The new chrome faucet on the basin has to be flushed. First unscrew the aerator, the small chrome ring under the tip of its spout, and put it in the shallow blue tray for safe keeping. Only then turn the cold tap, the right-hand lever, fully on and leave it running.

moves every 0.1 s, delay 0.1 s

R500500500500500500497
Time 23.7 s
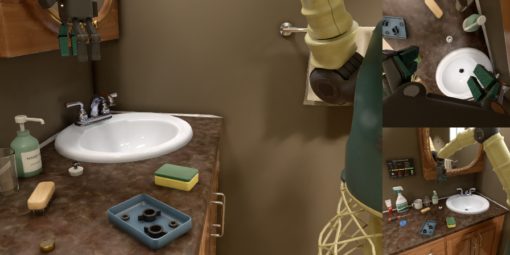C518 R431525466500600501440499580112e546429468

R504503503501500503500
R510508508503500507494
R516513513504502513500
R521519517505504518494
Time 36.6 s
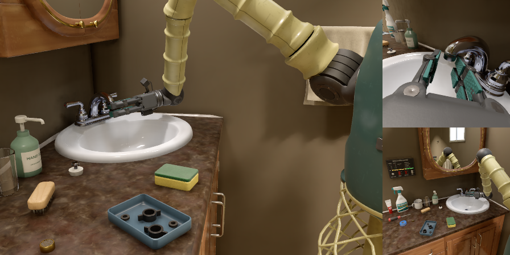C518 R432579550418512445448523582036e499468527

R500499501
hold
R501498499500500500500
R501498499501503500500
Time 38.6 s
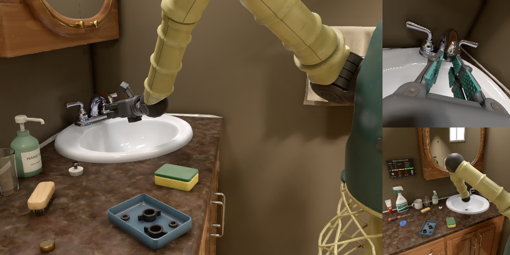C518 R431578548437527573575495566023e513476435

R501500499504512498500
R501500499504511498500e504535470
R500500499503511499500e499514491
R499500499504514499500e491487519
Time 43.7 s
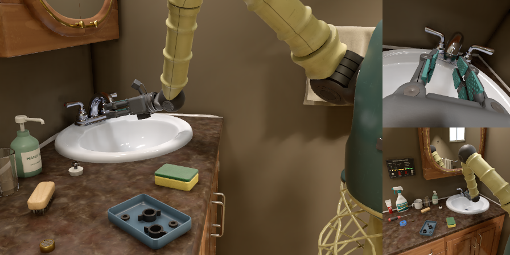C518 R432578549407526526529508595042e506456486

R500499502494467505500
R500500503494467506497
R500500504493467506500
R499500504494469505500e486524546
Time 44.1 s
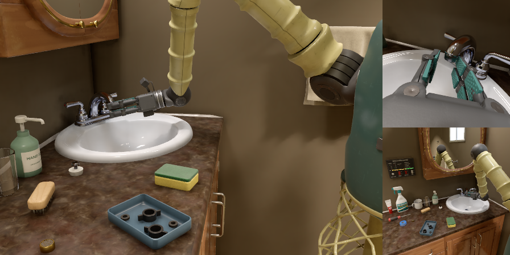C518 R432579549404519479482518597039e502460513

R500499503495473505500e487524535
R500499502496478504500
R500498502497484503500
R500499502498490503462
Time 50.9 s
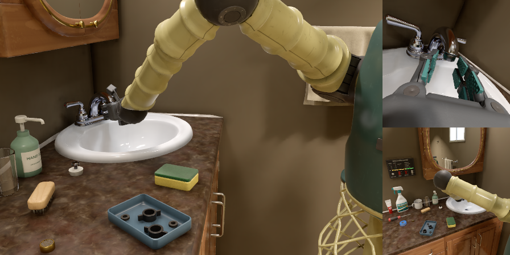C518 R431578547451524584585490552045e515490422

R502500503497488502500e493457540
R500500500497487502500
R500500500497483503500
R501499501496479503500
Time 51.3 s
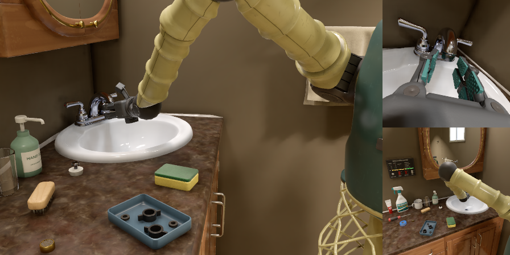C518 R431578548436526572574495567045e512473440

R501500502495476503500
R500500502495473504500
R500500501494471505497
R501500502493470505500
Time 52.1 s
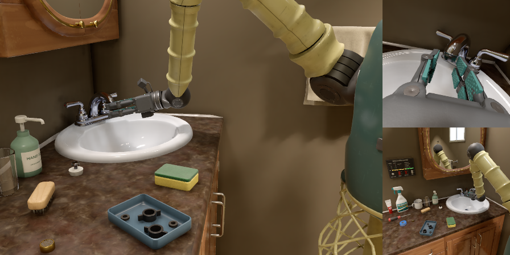C518 R432579549403522492495515599041e504457504

R500499503493467506496
R500499503495470505500
R500500504496475504500
R500499503496481504500
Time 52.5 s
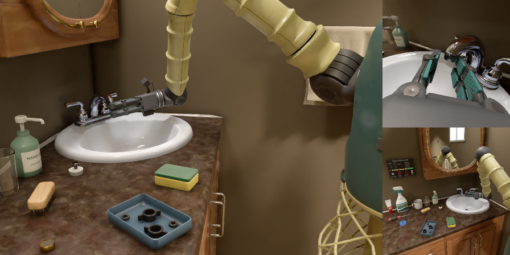C518 R432579550414514450454522586037e500465523

R500499502497487503463
R500499501499492502500
hold
hold
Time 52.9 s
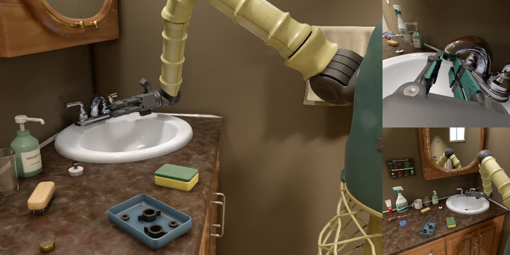C518 R432579551421510439442523578024e498469528

hold
R501498499501506500500
R501498498503512499500
R500498498505519498500
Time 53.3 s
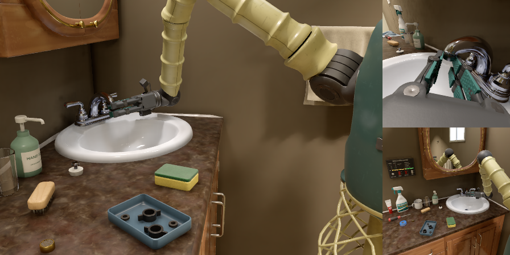C518 R432579551416512447450523584024e499467525

R500498497506525497500e510479465
R500498497506529496500
R500498497507530496500
R500498497507528495500
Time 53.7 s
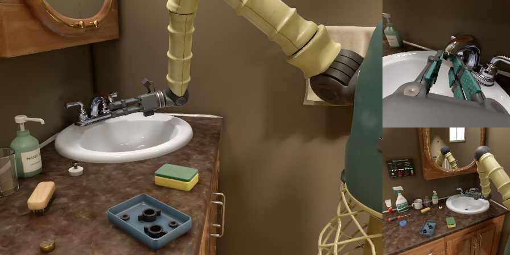C518 R432579550404519482485518597024e504458508

R500498497507528495500
R499499497507529496500
R499499498507529496500e507506424
R499499498507528495500
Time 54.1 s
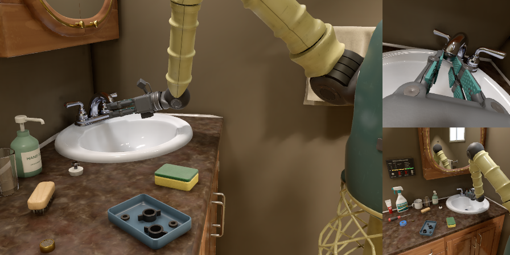C518 R432579549407525528531508595024e507456480

R499499498507527495500
R500500499506524496500
R500500499505521497500
R501500499505520497500
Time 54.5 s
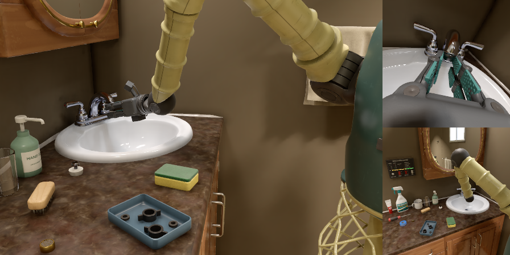C518 R431578548428527564566498575023e511468447

R501500499505517498500
R501500499504514498500
R501500500503512498500e506542462
R501501499503511499500e503528478
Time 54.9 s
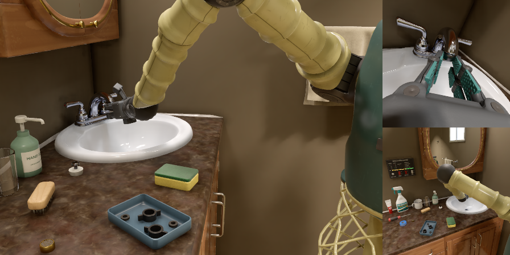C518 R431578548449526582584491554023e514488424

R500501499503511499500e498507498
R499501499504514498500e489482525
R499501499504519497500e481469546
R499501499503523496500
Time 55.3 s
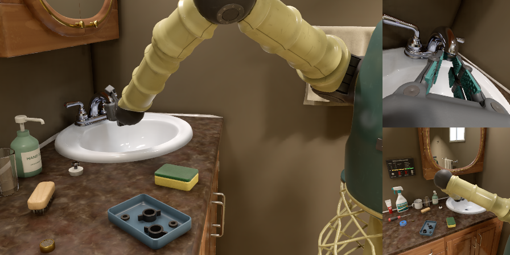C518 R430579548470520593594487533023e510484432

R498501499503526495500
R498502499504527495500
R498502500505529495500e469521535
R499503500504528495500
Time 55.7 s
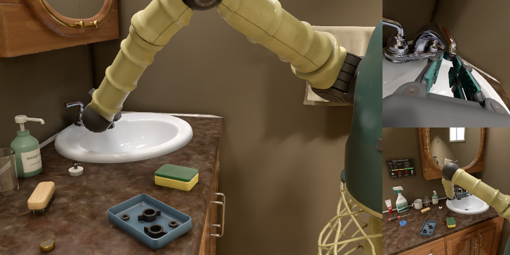C518 R430579547513513598597480490023e498487449

R499503500503522496500
R500503500502516497500
R500503499500508498500e491512508
hold
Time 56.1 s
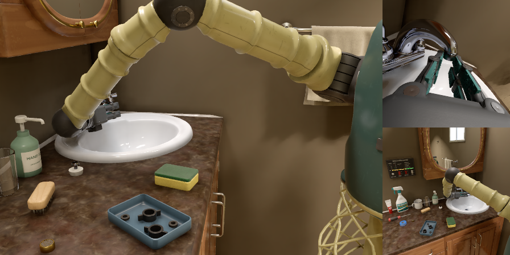C518 R429579547537508592591477465023e491495457

hold
R500500500500500500500
hold
hold
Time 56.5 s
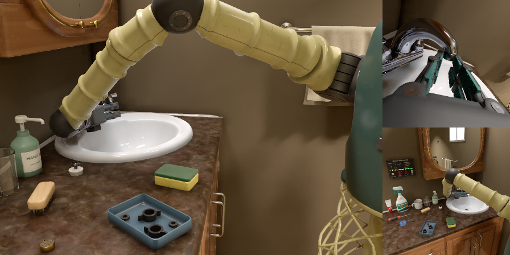C518 R429579547537508592591477465023e491495457

hold
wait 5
R500500500500500500521
hold
hold
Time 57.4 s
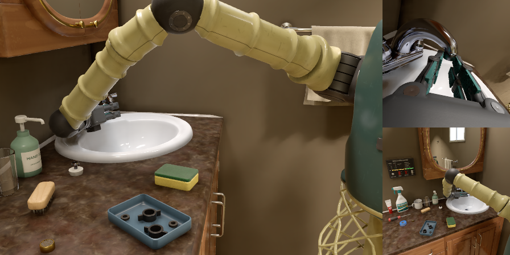C518 R429579547537508592591477465030e491496457

R501499500
R501499499499498500500
R502500499498492501500
R502501499496485502500
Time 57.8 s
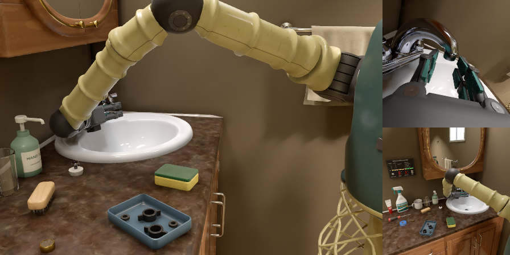C518 R429580548535509593592477468045e492493455

R502499498495476504500e525473474
R503497499494470505500
R503496498494468505500e535477460
R503497499493470505500e533489458
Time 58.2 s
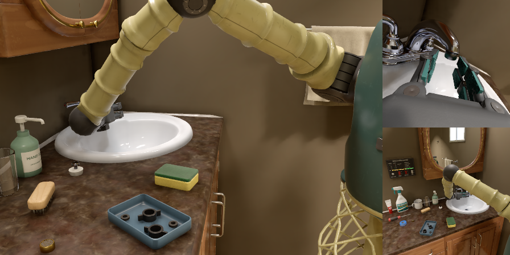C518 R430579548499516599598481505045e504483442

R503498499494474504500
R502498500495479503500
R502499500496481502500e519532454
R502499500497484502500e514531462
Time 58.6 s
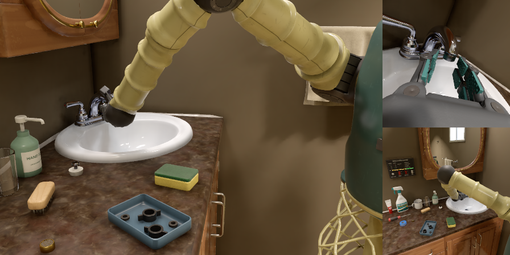C518 R430578548463523590591488540045e513489424

R503499499498487502500e507507487
R503499502497488502500
R502500503497488501500e494460535
R501500500498488501500
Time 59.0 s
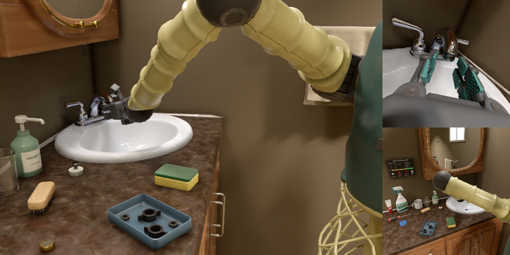C518 R431578548445525580581492558045e514484428

R500499500498487502500
R500499501496482503500
R501499502495478504500
R501500502495475504500
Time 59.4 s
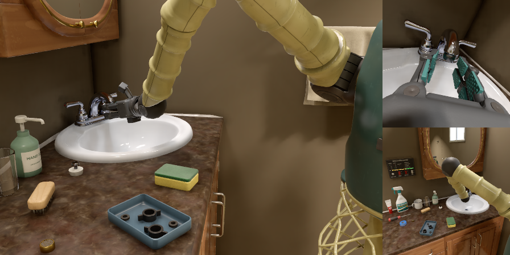C518 R431578548428527564566497575045e510466451

R501500501495472504500
R501500502494470504497
R501500503494469505500
R500500503494469505500
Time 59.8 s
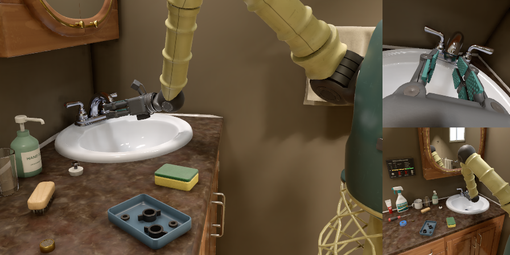C518 R432578549408526528531507595042e506456485

R500499503494468505500
R500499503494467506497
R501500503493467506500
R500500504494468505500
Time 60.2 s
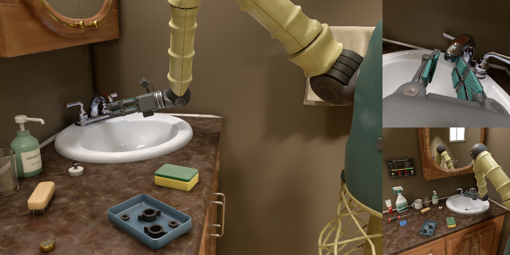C518 R432579549405518475478519596039e502460513

R500500504495472505500e487524536
R500499503496478504500
R500499502497483503500
R500498502498488503462
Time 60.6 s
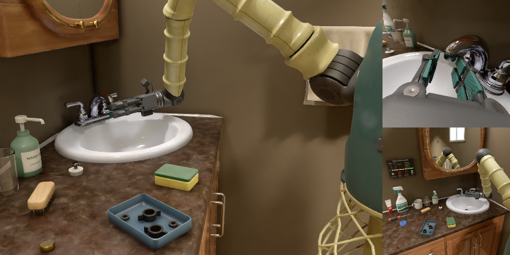C518 R432579550417512446449523583039e498468525

hold
hold
hold
R500498499501502500500
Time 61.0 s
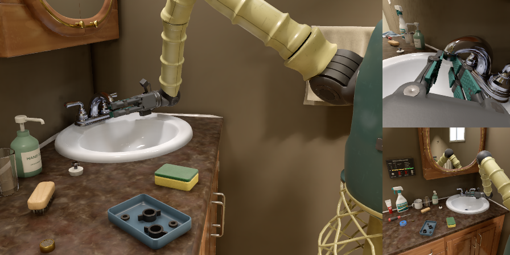C518 R432579551421510440443523579024e498470527

R500498498502507499500
R500498498503514498500
R500498497505522497500
R500498497506528496500
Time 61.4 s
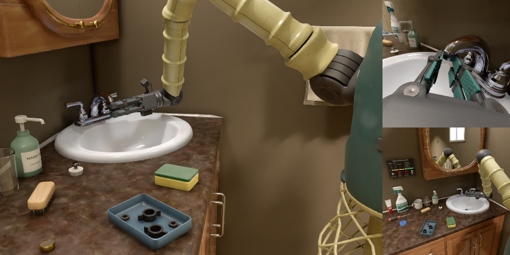C518 R432579550413514453456522587024e500464520

R500498496506529496500
R499498497507529496500
R499499497507529496500
R499499497507529495500e509493437
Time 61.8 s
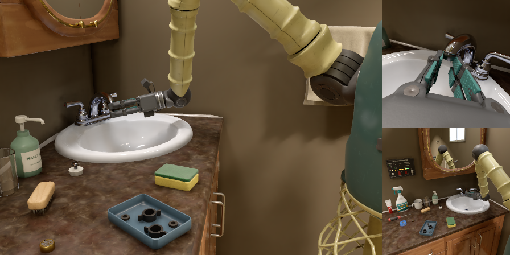C518 R432579549402522498501515599024e505456500

R499499497507528495500
R499499498507528495500
R499499498507528496500
R499500498506526496500
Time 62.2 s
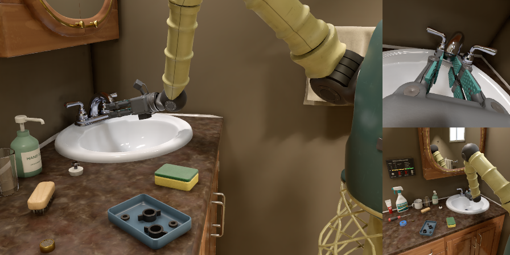C518 R432579548413527542545504589023e509459467

R500500499505523496500
R500500499505521497500
R501500500505519497500
R501500500505516497500
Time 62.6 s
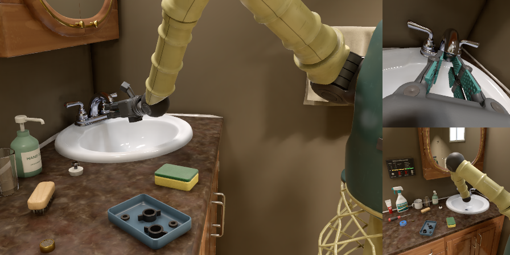C518 R431579548436527572574496568023e512475436

R501501500504513498500
R501501500504511499500e505539466
R500501499503510499500e501519486
R500501499503512498500e495496508
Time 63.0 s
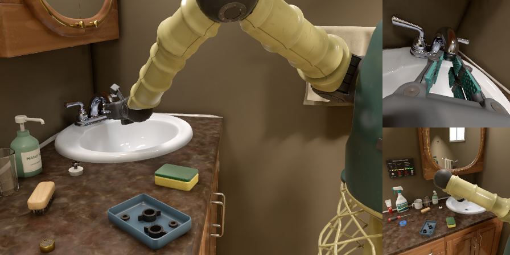C518 R431579548452524585585490551023e514491422

R499501500503516497500e485473536
R499501500504520497500
R498501499504524496500
R498502499504527495500
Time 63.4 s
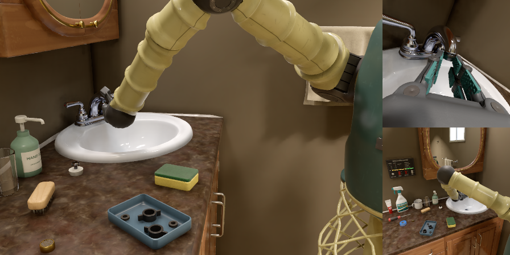C518 R430579547478519596596485525023e507483438

R498501501504529495500
R498502501505531495500
R499502500505528495500e471530529
R499502500505522496500
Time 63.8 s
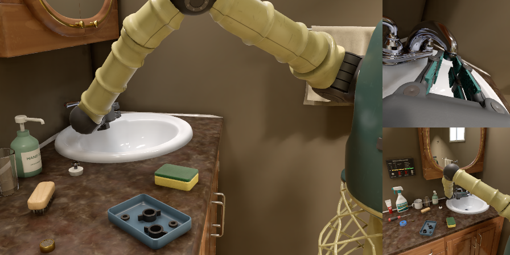C518 R429580547521513597596478482023e494490453

R500501500504514498500
R501502500
R501502500
hold
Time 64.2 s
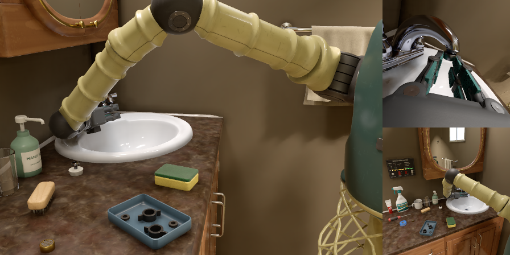C518 R429581547537508592591477465023e490496457

hold
hold
hold
R502499496500495500500
R503498493500489500500
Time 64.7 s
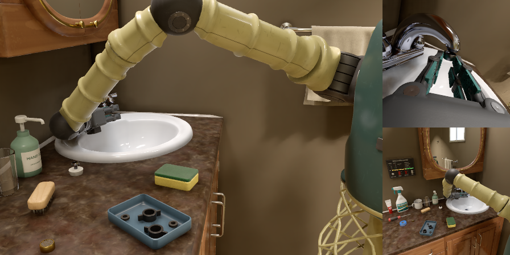C518 R429581547535508593592477468023e491495456

R504497489500482500500
R504496487500478500500e526485463
R504497485500476500500
R503497485500475500500
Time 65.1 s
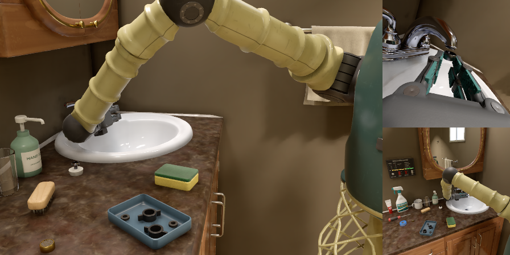C518 R431580542505508600597476497023e501490442

R504497485499475500500
R505496484498475500500e533496458
R506496482496475499500e536497457
R506496480494476498500e536498461
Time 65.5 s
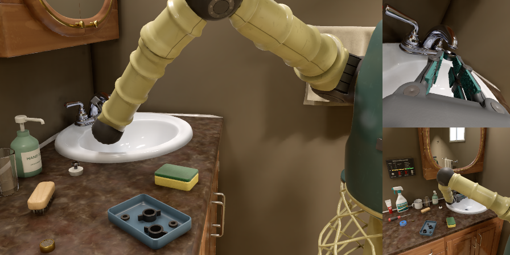C518 R432579535469511594591476533023e514488424

R506496482493479498500
R506496484494481498500
R506496485494482498500e520487490
R506496486495483498500e509463517
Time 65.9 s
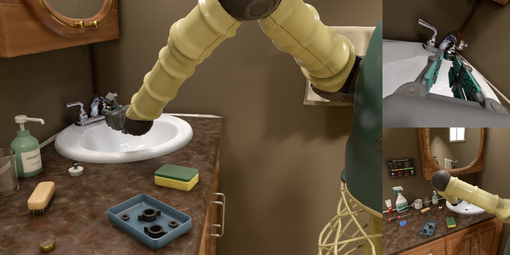C518 R434577528443521579576478561023e526486414

R505496487495483498500e502449535
R504497485494481497500e500444546
R505496481493478497500e499441556
R506495480492476498500e499443565
